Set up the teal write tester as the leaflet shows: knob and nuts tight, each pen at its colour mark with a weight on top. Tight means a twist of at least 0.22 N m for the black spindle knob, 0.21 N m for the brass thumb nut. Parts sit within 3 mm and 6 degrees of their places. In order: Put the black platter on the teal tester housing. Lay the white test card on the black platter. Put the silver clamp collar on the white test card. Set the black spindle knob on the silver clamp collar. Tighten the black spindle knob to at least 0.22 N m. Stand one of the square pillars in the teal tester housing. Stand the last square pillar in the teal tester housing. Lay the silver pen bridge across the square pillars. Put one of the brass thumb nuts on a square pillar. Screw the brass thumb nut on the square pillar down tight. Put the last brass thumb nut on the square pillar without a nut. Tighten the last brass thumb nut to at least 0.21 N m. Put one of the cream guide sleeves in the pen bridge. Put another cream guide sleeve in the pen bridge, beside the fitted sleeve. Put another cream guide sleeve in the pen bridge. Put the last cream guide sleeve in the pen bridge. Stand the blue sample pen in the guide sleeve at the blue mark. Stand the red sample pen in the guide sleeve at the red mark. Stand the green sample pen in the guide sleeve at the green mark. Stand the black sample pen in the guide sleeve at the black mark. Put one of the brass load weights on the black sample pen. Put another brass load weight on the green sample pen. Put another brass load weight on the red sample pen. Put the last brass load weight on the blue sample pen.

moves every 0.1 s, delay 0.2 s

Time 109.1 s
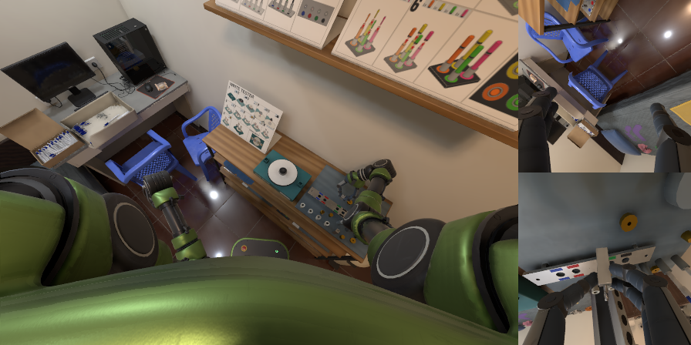C564 R610723327488587452583482447012t500485644i512514646m488514647e582643279 L390692318465582545487544411126t500575645i512426647m488426647e454653235

R466502531500447483500t500518492m500484493
R467501529500448483500
R467500528500448483500
R467498526500448483500
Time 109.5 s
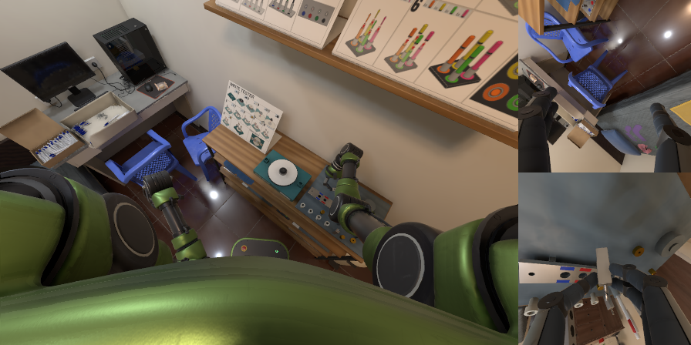C564 R599724339539583460592462510012t500485644i512514646m488514647e570644285 L390692318465582545487544411126t500575645i512426647m488426647e455653235

R467495525499447484500
R467493522498447485500
R466490522497446486500
R465488520495446487500
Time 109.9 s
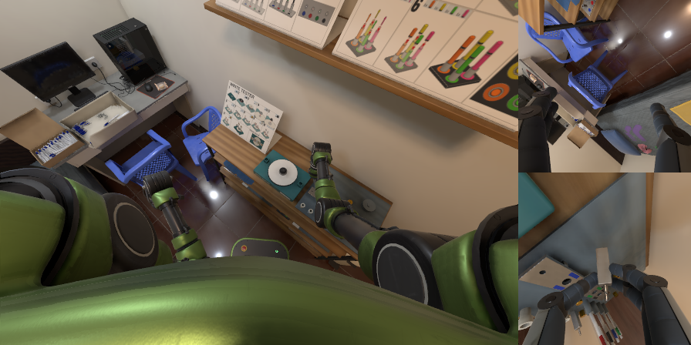C564 R589722349568573494561448560012t500485644i512514646m488514647e558647281 L391692318465582545487544411126t500575645i512426647m488426647e455653235

R464487520492446487500
R463486519490447488500
R461487519488447489500
R459488519487448489500
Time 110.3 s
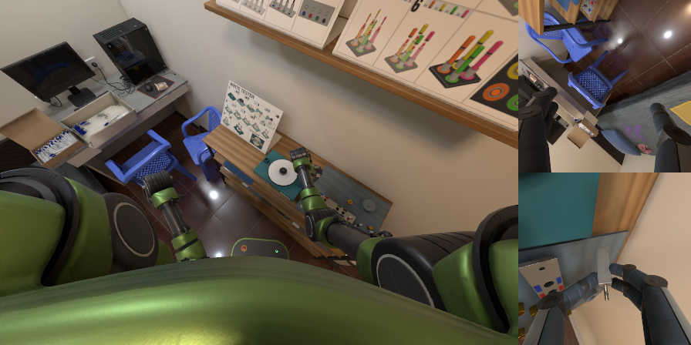C564 R577718357570564533506450586012t500485644i512514646m488514647e552650273 L391692318465582545487544411126t500575645i512426647m488426647e455653235

R457489518486447489500
R456490519487447489500
R455491519488446489500
R455492519490446490500
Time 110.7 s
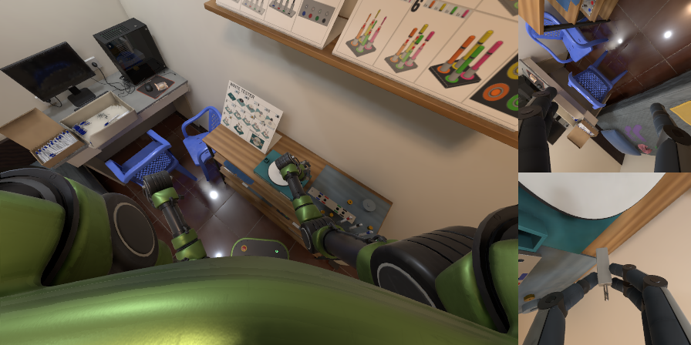C564 R564715364552564557455464581012t500485644i512514646m488514647e549652265 L391692318465582545487544411126t500575645i512426647m488426647e455653235

R454493520492446491500
R454493520494445491500
R452494521495445492500
R452494521496444493500
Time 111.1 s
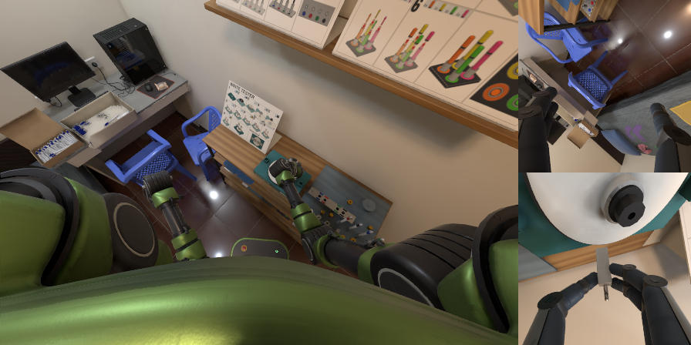C564 R546712372512567573408480534012t500485644i512514646m488514647e550654258 L391692318465582545487544411126t500575645i512426647m488426647e455653235

R451495521497444494500
R451495521499444494500
R451497521501445495500
R451498522502446495500
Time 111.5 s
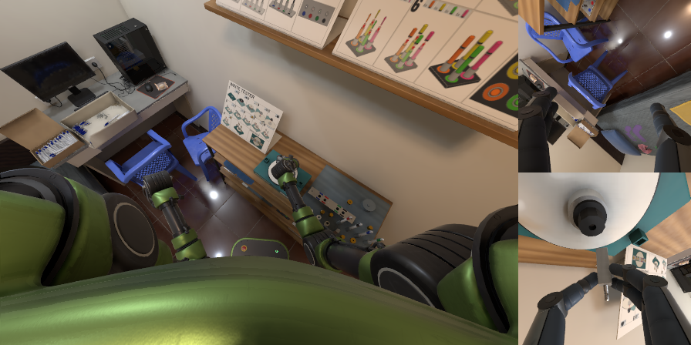C564 R530711379476571566403487480012t500485644i512514646m488514647e551654257 L391692318465582545487544411126t500575645i512426647m488426647e455653235

R455500520504451496500
R463502517505460496500
R475503512504473498500
R487502507503485499500
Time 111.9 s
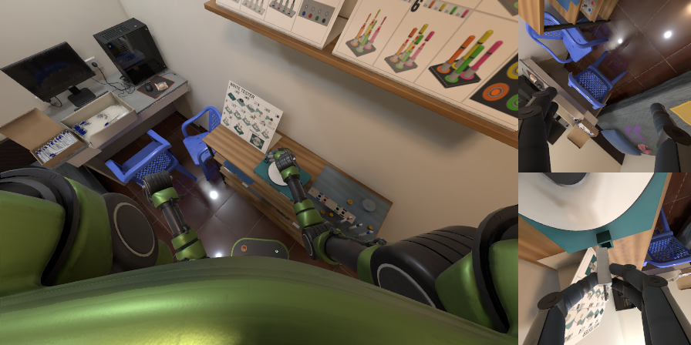C564 R512712385446572544432494427012t500485644i512514646m488514647e550652265 L391692318465582545487544411126t500575645i512426647m488426647e455653235

hold
hold
hold
hold
